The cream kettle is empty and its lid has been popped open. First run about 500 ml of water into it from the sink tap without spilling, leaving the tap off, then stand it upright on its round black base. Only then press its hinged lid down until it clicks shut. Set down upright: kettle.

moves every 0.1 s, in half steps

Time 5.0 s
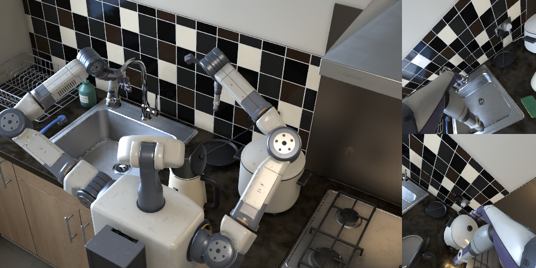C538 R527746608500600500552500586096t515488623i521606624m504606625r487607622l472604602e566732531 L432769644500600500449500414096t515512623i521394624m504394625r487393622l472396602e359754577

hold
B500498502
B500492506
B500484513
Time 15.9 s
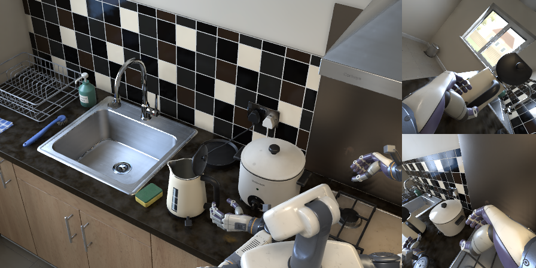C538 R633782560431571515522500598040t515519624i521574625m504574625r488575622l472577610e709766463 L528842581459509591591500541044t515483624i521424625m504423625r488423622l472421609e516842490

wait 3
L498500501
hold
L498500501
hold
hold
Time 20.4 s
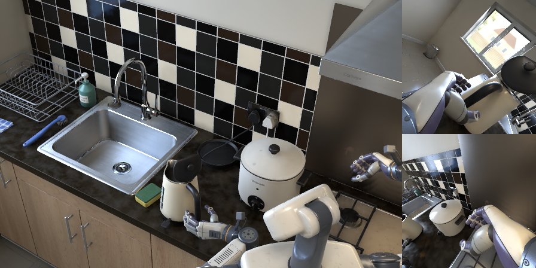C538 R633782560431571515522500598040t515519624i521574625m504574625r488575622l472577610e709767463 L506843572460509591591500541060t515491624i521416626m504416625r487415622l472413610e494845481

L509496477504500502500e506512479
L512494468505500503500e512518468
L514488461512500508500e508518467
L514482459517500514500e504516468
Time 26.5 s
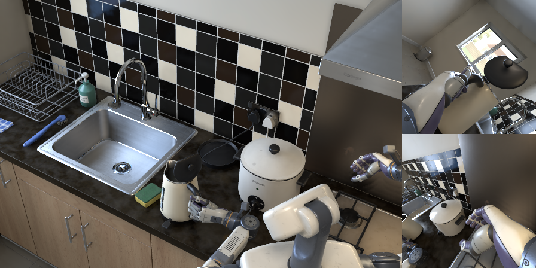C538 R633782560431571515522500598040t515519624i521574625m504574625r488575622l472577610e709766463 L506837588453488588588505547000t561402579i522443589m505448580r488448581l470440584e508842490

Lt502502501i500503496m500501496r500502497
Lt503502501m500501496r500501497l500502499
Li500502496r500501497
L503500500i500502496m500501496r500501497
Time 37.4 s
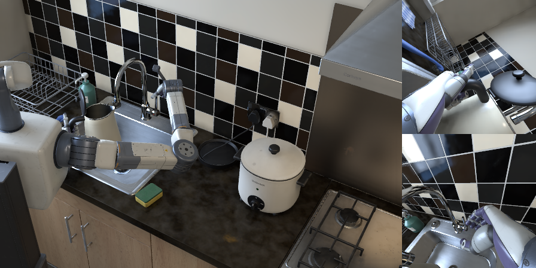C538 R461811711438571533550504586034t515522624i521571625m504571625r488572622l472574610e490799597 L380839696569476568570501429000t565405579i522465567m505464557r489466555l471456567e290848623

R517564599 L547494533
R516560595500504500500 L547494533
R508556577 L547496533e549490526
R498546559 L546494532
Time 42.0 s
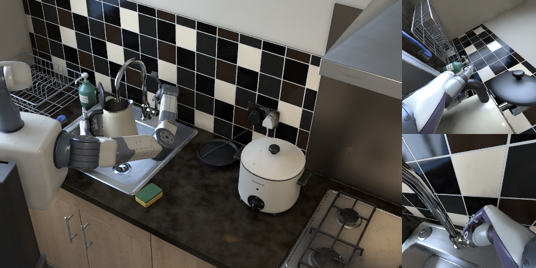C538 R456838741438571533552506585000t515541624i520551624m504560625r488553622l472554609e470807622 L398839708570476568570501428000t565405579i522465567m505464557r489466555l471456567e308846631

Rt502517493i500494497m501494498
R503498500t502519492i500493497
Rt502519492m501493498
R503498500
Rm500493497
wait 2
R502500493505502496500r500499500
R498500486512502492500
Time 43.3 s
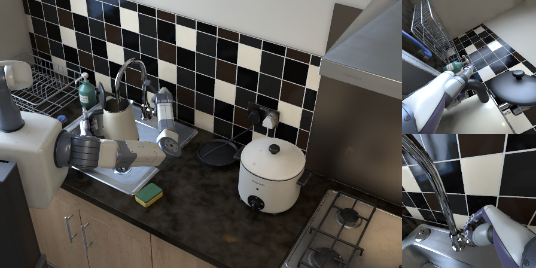C538 R453838737447571545552486584000t516544623i521553625m504563626r488552622l472555609e475812612 L398840709570477568570501428000t565405579i522465567m505464557r489466555l471456567e308846631

R479520457525500486500m501488495
R483522465519498489500
R486520472513500491500
R492516478507500496500t502513495i498492497
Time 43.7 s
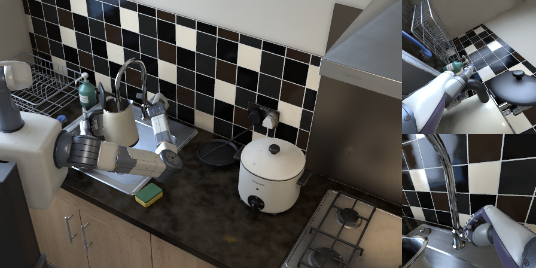C538 R450840733452569555550470581000t515544623i522552624m505565626r488552622l472555609e476820604 L398839708570476568570501428000t565405579i522465567m505464557r489466555l471456567e308846631

R495512485502500499500
hold
Rt503514494i500491496m500485494
R499508490498500501500
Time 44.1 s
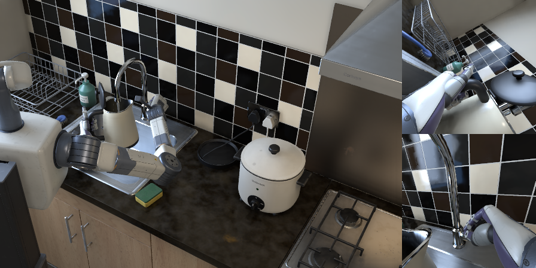C538 R450841732454568557549466580000t515544623i520553624m505565626r488552622l472555609e475821603 L398839708570476568570501428000t565405579i522465567m505464557r489466555l471456567e308846631

hold
hold
Rt502513495i498492497m500486495
hold
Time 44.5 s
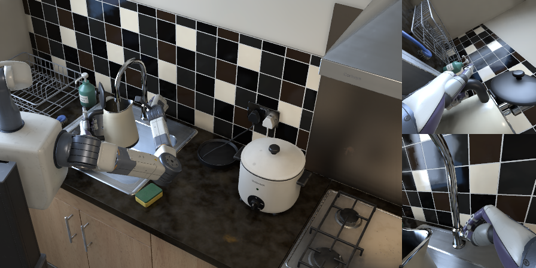C538 R450841731453567557549466580000t515544623i522552624m505565626r488552622l472555609e475821602 L398839708570477568570501428000t565405579i522465567m505464557r489466555l471456567e308846631

hold
Rm500485494
hold
hold
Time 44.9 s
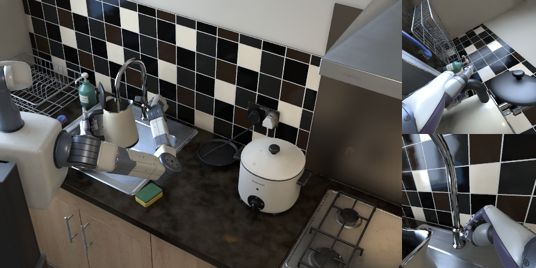C538 R449841731453567557549466580000t515543623i520552625m505565626r488552622l472555609e475821602 L398839708570477568570501428000t565405579i522465567m505464557r489466555l471456567e308846631

hold
hold
hold
hold
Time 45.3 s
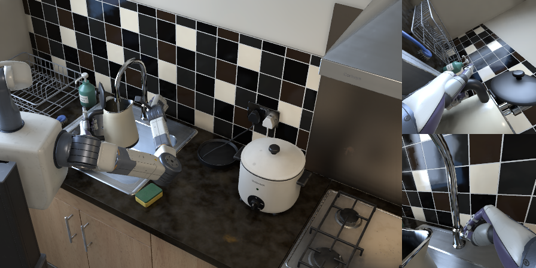C538 R449841731453567557549466580000t515543623i520552625m505565626r488552622l472555609e475821602 L398839708570477568570501428000t565405579i522465567m505464557r489466555l471456567e308846631

hold
hold
hold
Rt504513495i500491496m500484494
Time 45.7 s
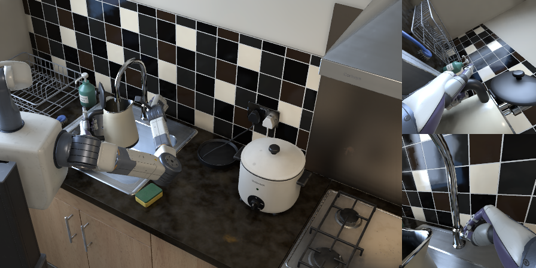C538 R449841731453567557549466580000t515543623i520552625m505565626r488552622l472555609e475821602 L398840708570477568570501428000t565405579i522465567m505464557r489466555l471456567e308846631

hold
hold
hold
hold
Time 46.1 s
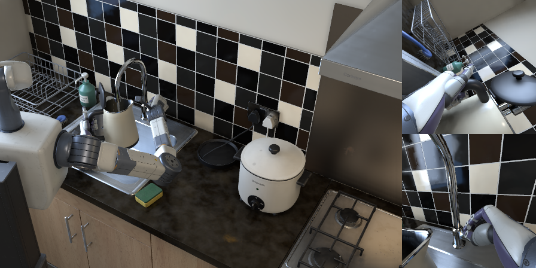C538 R450841731453567557549466580000t516543624i521552624m505564626r488552622l472555609e475821602 L398840708570477568570501428000t565405579i522465567m505464557r489466555l471456567e308846631

hold
hold
hold
hold
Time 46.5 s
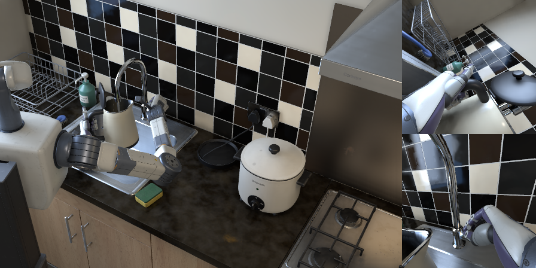C538 R450841731453567557549466580000t516543624i521552624m505564626r488552622l472555609e475821602 L398840708570477568570501428000t565405579i522465567m505464557r489466555l471456567e308846631

hold
Rt503512495m499484493
hold
hold
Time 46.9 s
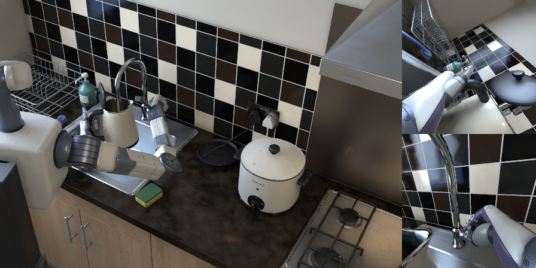C538 R449841731453567557549466580000t515543624i521551624m503564626r488552622l472555609e475821602 L398840708570477568570501428000t565405579i522465567m505464557r489466555l471456567e308846631

Rt504512495i499493497m501486494
hold
hold
Rm501485494
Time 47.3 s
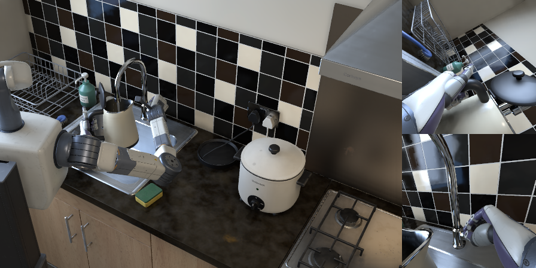C538 R449841731453567557549466580000t516543623i521551624m504564625r488552622l472555609e475821602 L398840708570477568570501428000t565405579i522465567m505464557r489466555l471456567e308846631

hold
hold
hold
hold
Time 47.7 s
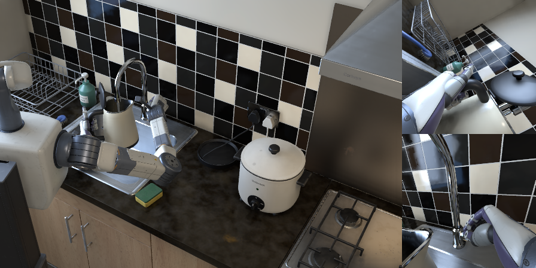C538 R450841731453567557549466580000t516543623i521551624m504564625r488552622l472555609e475821602 L398840708570477568570501428000t565405579i522465567m505464557r489466555l471456567e308846631

hold
hold
Rt503512496m500484493
hold
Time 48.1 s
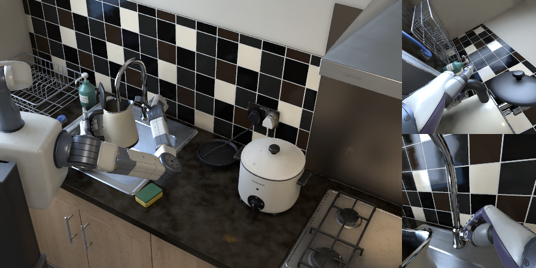C538 R449841731453567557549466580000t516543623i521551624m504564625r488552622l472555609e475821602 L398840708570477568570501428000t565405579i522465567m505464557r489466555l471456567e308846631

hold
hold
hold
hold
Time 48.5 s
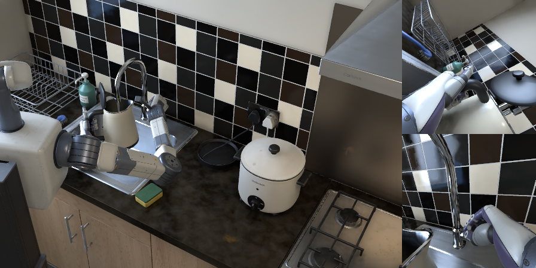C538 R449841731453567557549466580000t515543624i521551624m503564625r488552622l472555609e475821602 L398840708570477568570501428000t565405579i522465567m505464557r489466555l471456567e308846631

hold
hold
hold
hold
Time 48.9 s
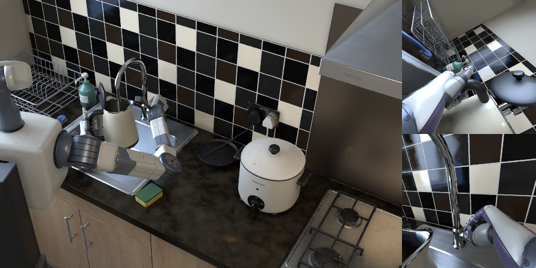C538 R449841731453567557549466580000t515543624i521551624m503564625r488552622l472555609e475821602 L398840708570477568570501428000t565405579i522465567m505464557r489466555l471456567e308846631

hold
hold
Rt502512495
hold
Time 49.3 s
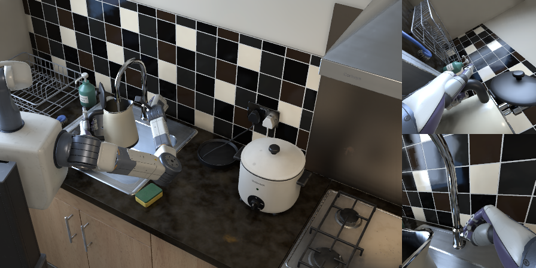C538 R449841731453567557549466580000t515543624i521551624m503564625r488552622l472555609e475821602 L398840708570477568570501428000t565405579i522465567m505464557r489466555l471456567e308846631

hold
hold
hold
hold
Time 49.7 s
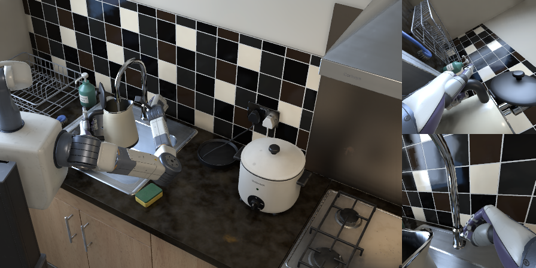C538 R449841731453567557549466580000t515543624i521551624m503564625r488552622l472555609e475821602 L398840708570477568570501428000t565405579i522465567m505464557r489466555l471456567e308846631

hold
hold
hold
hold
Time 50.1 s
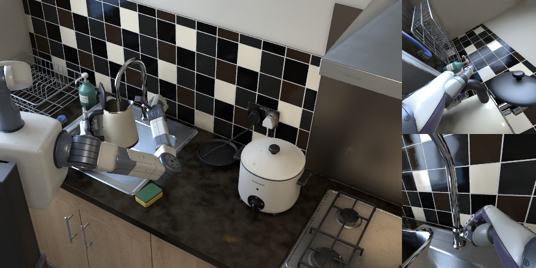C538 R449841731453567557549466580000t515543624i521551624m503564625r488552622l472555609e475821602 L398840708570477568570501428000t565405579i522465567m505464557r489466555l471456567e308846631

hold
hold
hold
hold
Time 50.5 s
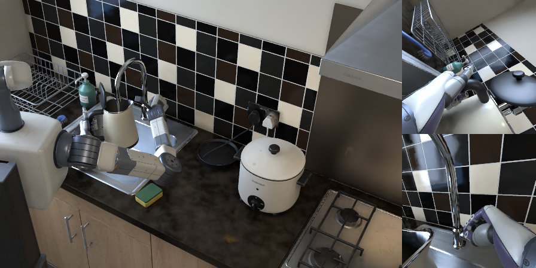C538 R449841731453567557549466580000t515543624i521551624m503564625r488552622l472555609e475821602 L398840708570477568570501428000t565405579i522465567m505464557r489466555l471456567e308846631

R501508492
hold
hold
hold
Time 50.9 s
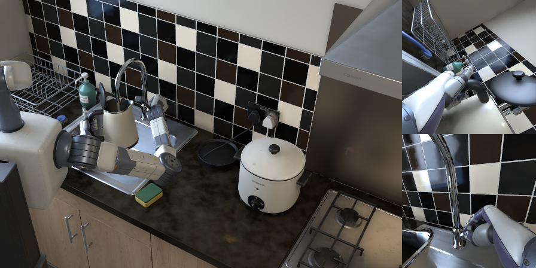C538 R449841731453567557549466580000t515543624i521551624m503564625r488552622l472555609e475821602 L398840708570477568570501428000t565405579i522465567m505464557r489466555l471456567e308846631

hold
hold
hold
hold
